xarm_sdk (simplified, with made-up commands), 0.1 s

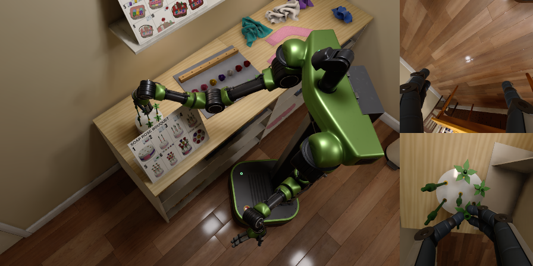R 760 -263 1032, -5 5 -100, -79 61 7, 5, tips 0 -12 143, 12 9 145, -12 10 145. L 282 427 804, 33 34 -88, -94 6 -33, 126, tips 0 75 145, 12 -74 147, -12 -74 147. Base. Camera 546 596 2367, -4 -46 -88, -100 8 1
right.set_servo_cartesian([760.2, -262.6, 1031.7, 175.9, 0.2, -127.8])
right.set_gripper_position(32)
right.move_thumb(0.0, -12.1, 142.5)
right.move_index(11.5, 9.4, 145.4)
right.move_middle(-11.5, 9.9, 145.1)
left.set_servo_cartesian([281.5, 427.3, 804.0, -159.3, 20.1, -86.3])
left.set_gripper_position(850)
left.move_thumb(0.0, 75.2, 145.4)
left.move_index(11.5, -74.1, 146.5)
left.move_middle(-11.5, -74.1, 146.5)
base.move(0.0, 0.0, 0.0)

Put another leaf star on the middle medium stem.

right.set_servo_cartesian([762.0, -269.7, 1030.7, 176.0, 0.2, -127.8])
right.set_gripper_position(0)
right.move_thumb(0.0, -3.0, 138.5)
right.move_index(11.5, 0.4, 141.4)
right.move_middle(-11.5, 1.9, 141.1)
left.set_servo_cartesian([281.7, 427.3, 804.0, -159.2, 20.1, -86.3])
base.move(-0.1, -0.3, 0.0)
